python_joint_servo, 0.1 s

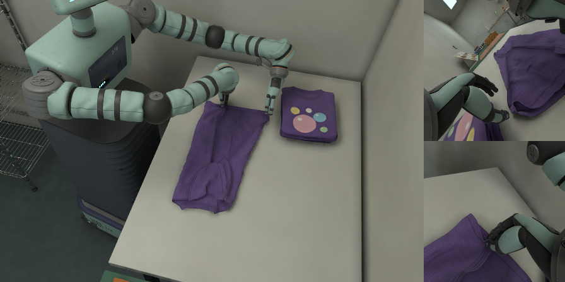R joints 97 -2 -83 55 -95 68 126, 420 216 24, 6 -20 -98, -27 94 -21, 0, tips 13 35 103, 18 47 105, 3 46 104. L joints 53 44 -17 67 122 -98 -32, 593 241 63, 4 -18 -98, -23 96 -18, 43, tips 12 -12 105, 18 -67 106, 3 -68 105. Torso joints 222. Base. Camera 804 -663 1018, -27 55 -79, 90 44 0
right.servo_j([1.701, -0.029, -1.451, 0.956, -1.653, 1.181, 2.198])
right.gripper.move(0.000)
right.move_thumb(0.013, 0.035, 0.103)
right.move_index(0.018, 0.047, 0.105)
right.move_middle(0.003, 0.046, 0.104)
left.servo_j([0.932, 0.762, -0.302, 1.173, 2.128, -1.718, -0.562])
left.gripper.move(0.043)
left.move_thumb(0.012, -0.012, 0.105)
left.move_index(0.018, -0.067, 0.106)
left.move_middle(0.003, -0.068, 0.105)
torso.move(0.222)
base.move(0.000, 0.000, 0.000)

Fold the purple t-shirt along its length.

right.servo_j([1.698, -0.028, -1.446, 0.955, -1.653, 1.172, 2.196])
right.gripper.move(0.009)
right.move_thumb(0.012, 0.028, 0.104)
right.move_index(0.018, 0.051, 0.105)
right.move_middle(0.003, 0.051, 0.105)
left.move_thumb(0.012, -0.011, 0.105)
